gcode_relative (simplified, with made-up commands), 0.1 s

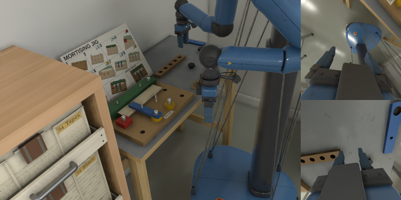R 332 -473 864, 0 1 -100, -42 -91 -1, 46. L 139 216 925, 0 0 -100, 0 -100 0, 94. Base. Camera 93 1064 1596, 24 -78 -58, -97 -22 -11

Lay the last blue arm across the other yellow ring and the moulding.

T1 G91 G1 X-7.3 Y-26.6 Z-4.5
